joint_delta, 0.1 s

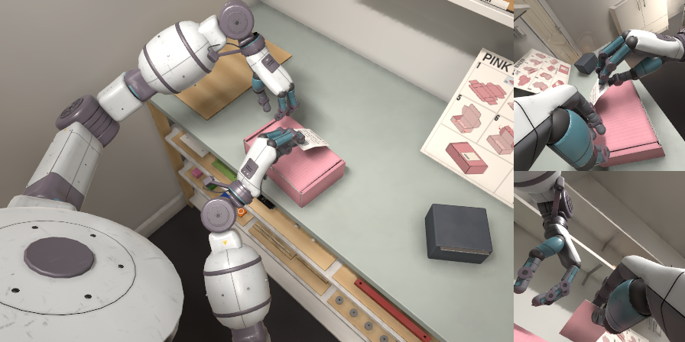R joints 48 -5 -53 110 -83 -59 64, 689 187 952, 95 -9 -30, 30 -3 95, 0, tips 22 50 153, 30 67 154, 6 68 154. L joints 88 51 -38 91 97 -90 -48, 745 308 930, -1 2 -100, -17 99 2, 20, tips 21 -38 153, 30 -78 154, 6 -79 155. Torso joints 352. Base. Camera 209 -253 1780, 36 44 -82, 71 -70 -7

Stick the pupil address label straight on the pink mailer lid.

R517511481491509476507500t500503499i500498499m500499499 L501500501501501500500501t500501500i500500500m500500500 T499 B500500500
